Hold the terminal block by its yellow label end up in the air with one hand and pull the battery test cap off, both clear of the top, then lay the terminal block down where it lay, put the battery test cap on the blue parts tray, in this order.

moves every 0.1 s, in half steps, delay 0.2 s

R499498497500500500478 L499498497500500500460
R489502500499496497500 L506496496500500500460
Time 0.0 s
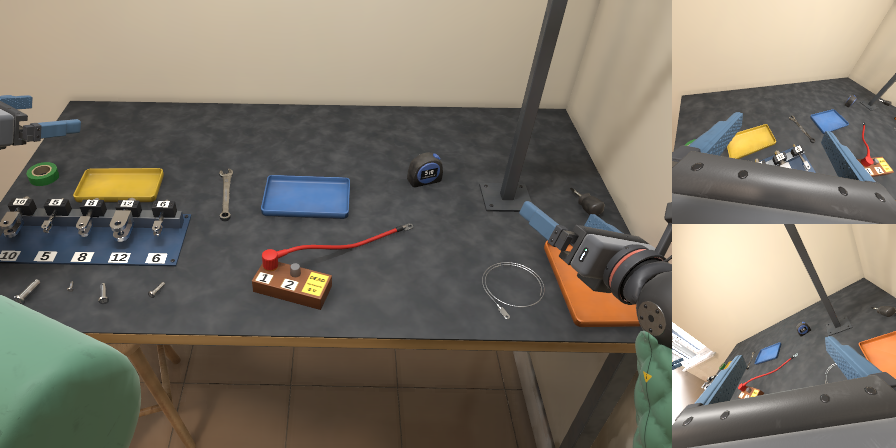C542 R582632404470519593590537522110e604729289 L389627458549539578584504446110e283694374

R474510504499492493500 L519496491497500501460
R454522511497484488500 L539496486494500504463
R435534515492476483500 L554494482491498505500
R423542517492472479500 L567494477491498505500
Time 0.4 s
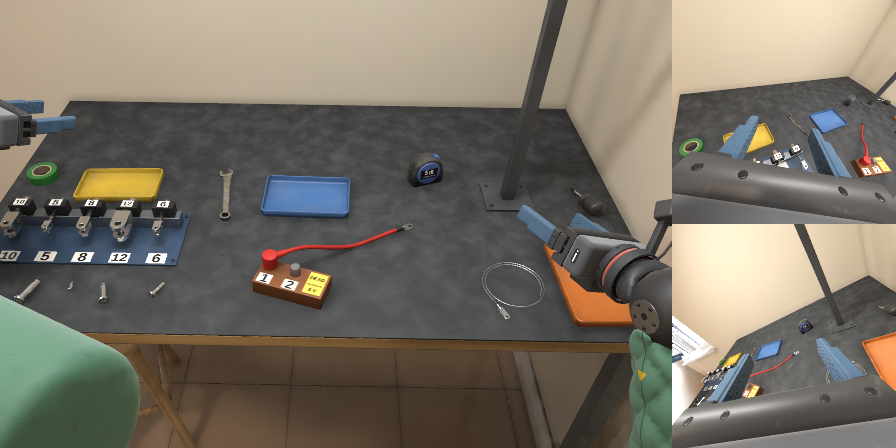C542 R578634405466521592591534525088e604729289 L392627457549540578584503446060e284694376

R417546516491470476500 L577494472489500504500
R417544516490468478500e516478522 L579494473489500506500
R415544515491468476500e517476531 L582492472489500506500
R417544516492468477500 L580494471489498506500
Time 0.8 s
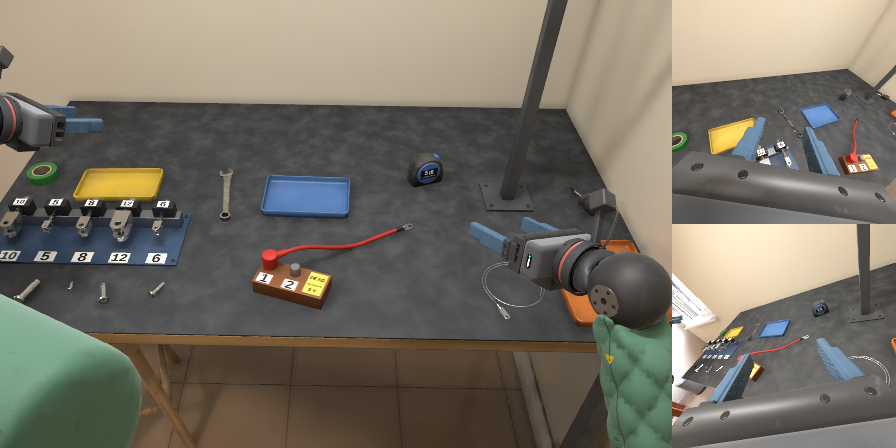C542 R562643409453533582588522542088e607725290 L407627453546548575584503446052e293689389

R415546515490468478500 L581494470487498505500
R417544516490470478500 L578492471487500505500
R417544514492470477500e505478559 L577492472489500506500e566452563
R416544514491468476500e498482571 L580492471489500506500e546424555
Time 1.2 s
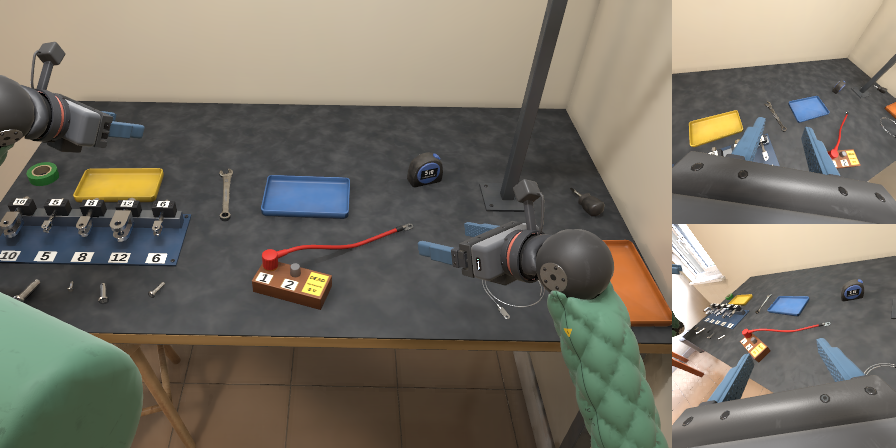C542 R546652413443545569580513558088e611720297 L422626448543555572585502447052e310684407

R417542514491468476500e491484577 L577492472489500506500e534410547
R417544516491468476500e485486581 L577494472487500505500e537408546
R421546516492470479500e480492583 L577498474487500505500e540410539
R423546517492470479500e472496584 L579502478487500505500e543412536
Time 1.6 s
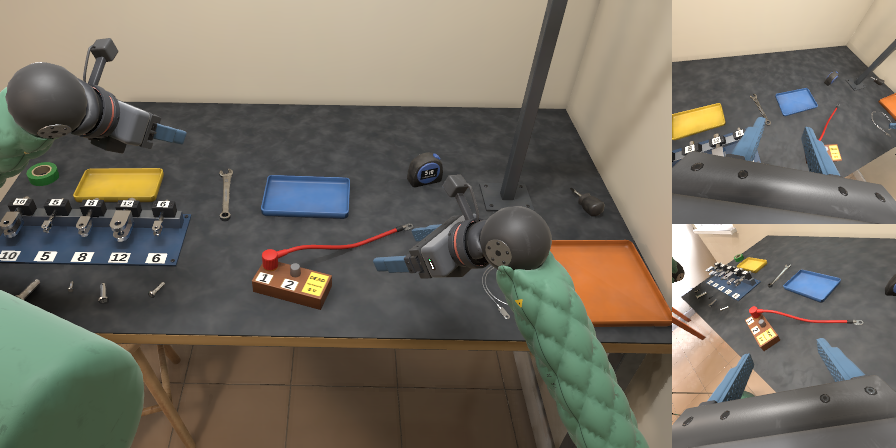C542 R527663417438561550565504576088e612715310 L442625442539564566585502448052e322669420

R422548514491470476500e465498585 L581506483487500505500e545414532
R429550513491470476500e464498578 L569514493489498504500e536428522
R434556513492470479500e463502571 L558524503489500504500e534464517
R446550509493476482500e467504556 L538528512492500503500e528500512
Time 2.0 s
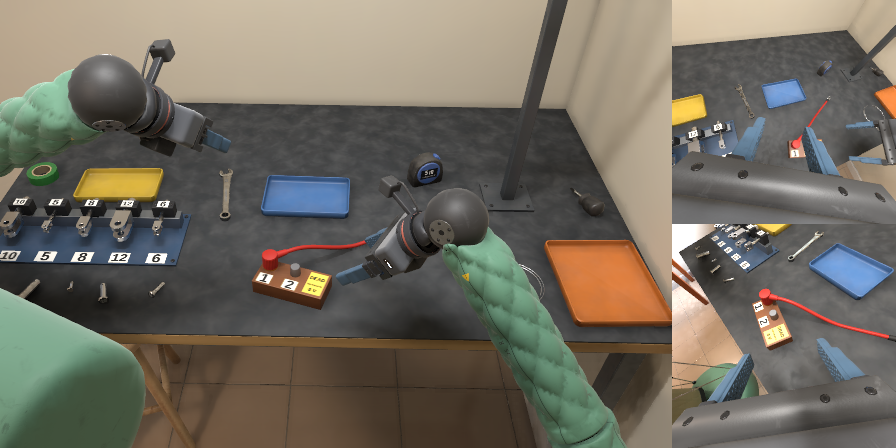C542 R513673420439572534550501587088e607713327 L457626438536571561586501448052e331649428

R467536505495484487500 L520526515493500501500
R482520501499490493500 L507514509
hold
L499498497
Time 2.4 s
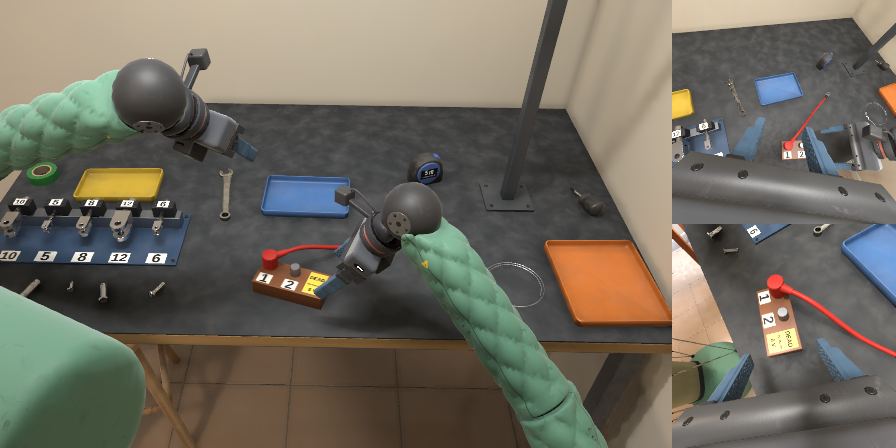C542 R502684423445581519533500595088e601713338 L466632441533576557586500449052e337644431

hold
hold
hold
L496496498
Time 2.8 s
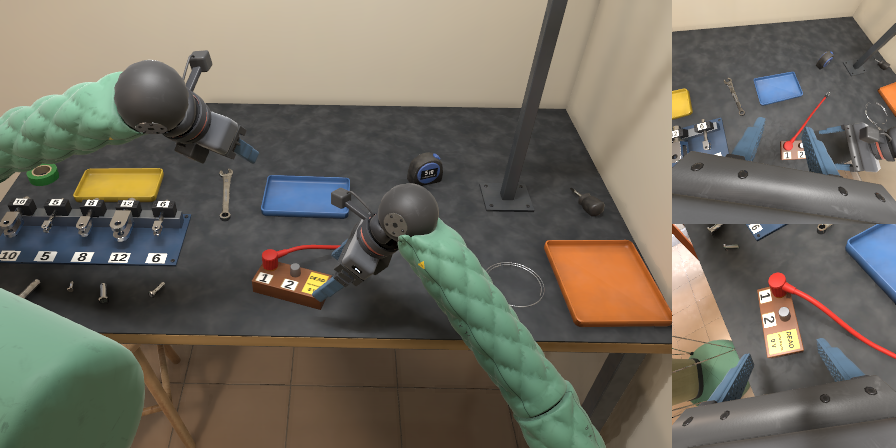C542 R501685423445582518532500595088e601713339 L466633441534575557586500449052e337645431

R496494498 L497494497
L497494497
hold
hold
R496500498498500499494
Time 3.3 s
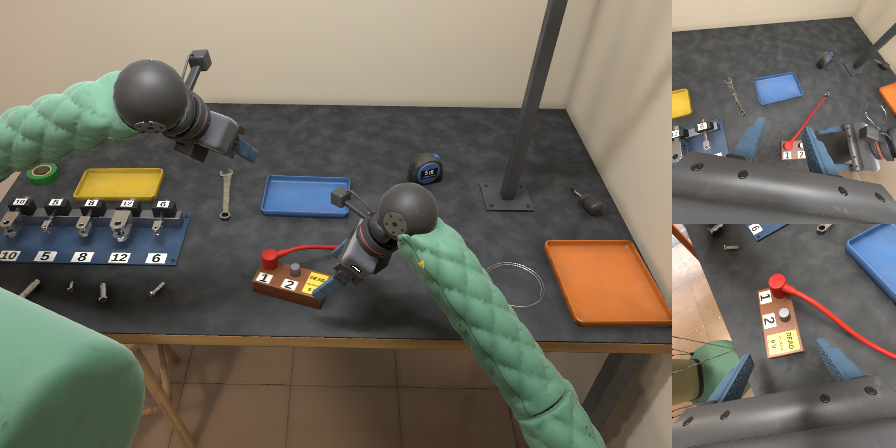C542 R501685423445582518532500595088e600713339 L466633441534575556586500449052e337645431

R489512500
R481528503
R472542505501498498500
R467548505
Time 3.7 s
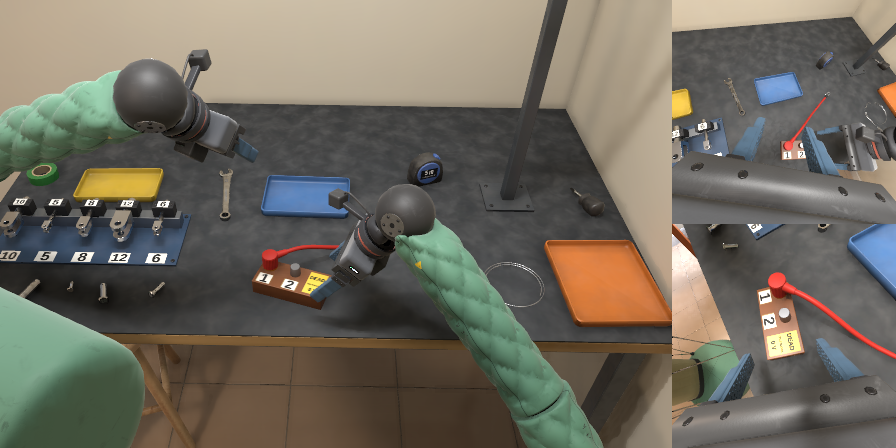C542 R500687423445582518532501595082e600714339 L466632441534575556586500449052e337645431

R470540504
R481526503 L499496497
R490510502
hold
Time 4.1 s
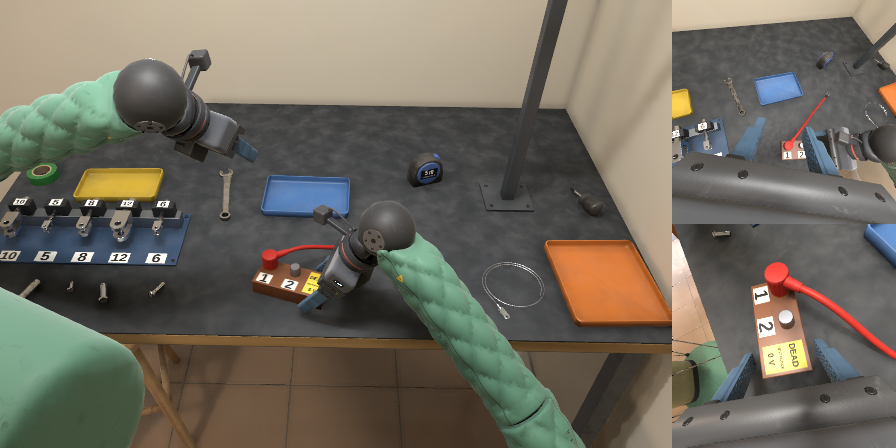C542 R494696425446582517531500595082e597718339 L466632441534575556586500449052e337645431

hold
R499496497500500500460
R499496497500500500460
R498498499500500500460
R498498499500500500460
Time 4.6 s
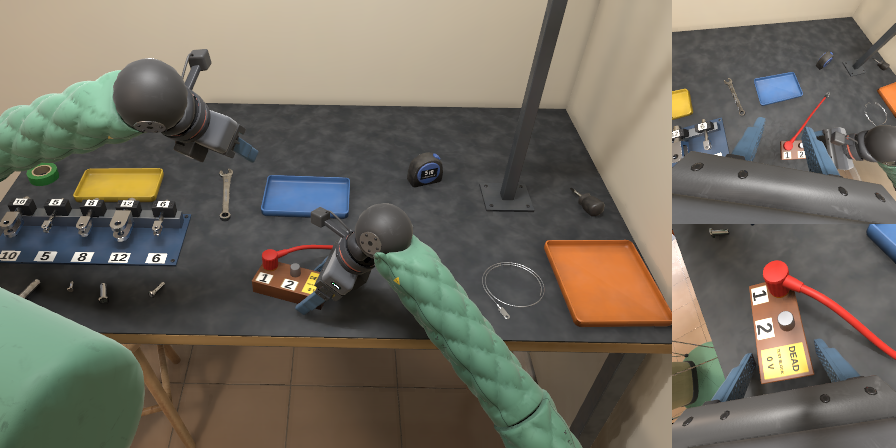C542 R494697425446582517531500595082e596719339 L466632441534575556586500449052e337645431

R499498497500500500460
R499498497500500500490
R499494497500500500490
R498482499500500500490
R497462501e492494525
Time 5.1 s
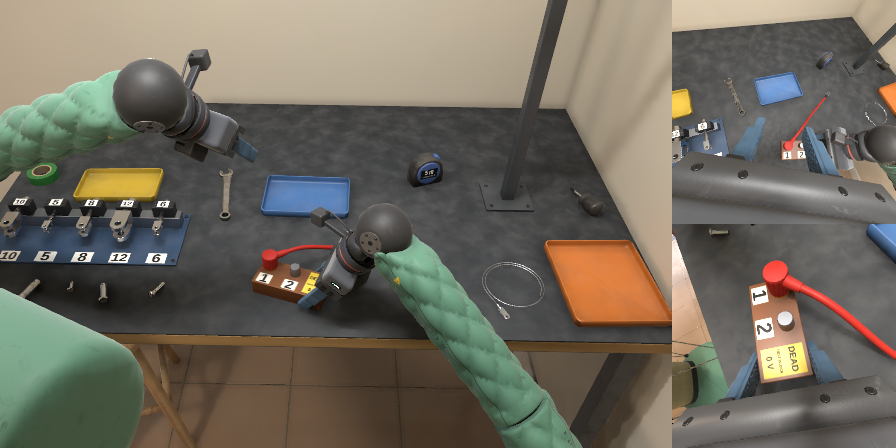C542 R494697425446582518531500595060e596719339 L466632441534575556586500449052e337645431

R496434505e487484540
R493414510
R491402520
R487402529
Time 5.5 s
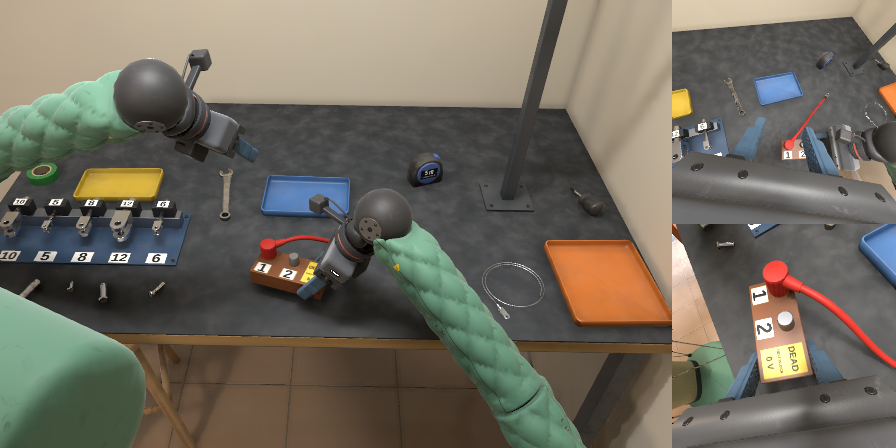C542 R493691426446583517531501595060e595717343 L466632441534575556586500449052e337645431

R485404535e490440570
R485404535e503422564
R486408533e496430559
R488418528
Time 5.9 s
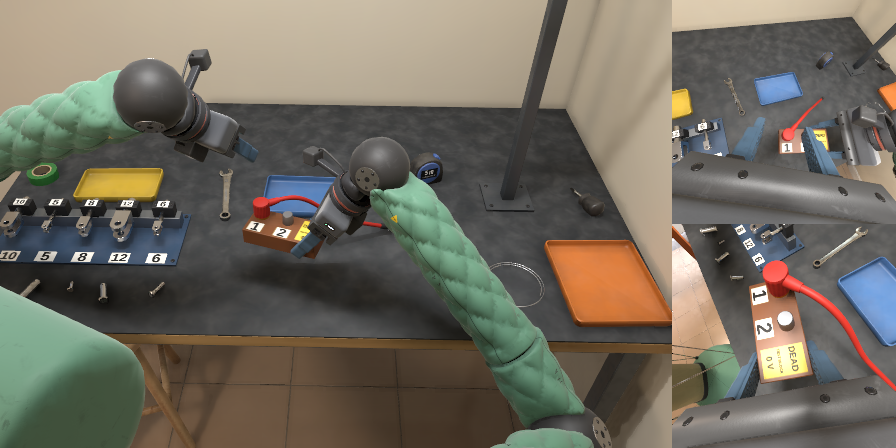C542 R491672431446583517531501595060e593706358 L466632441534575556586500449052e337645431

R489434521
R494456515
R496476505
R500488500
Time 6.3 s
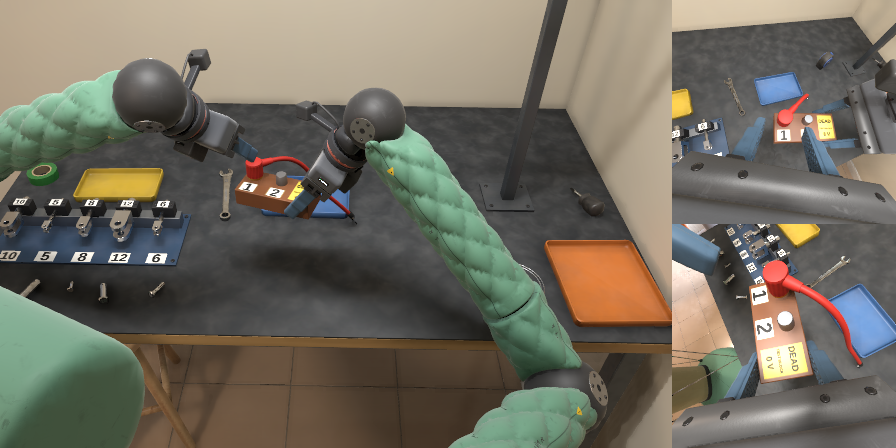C542 R488655438447583517531501595060e591692369 L466632441534575556586500449052e337645431

hold
hold
R499494497503500503500
hold
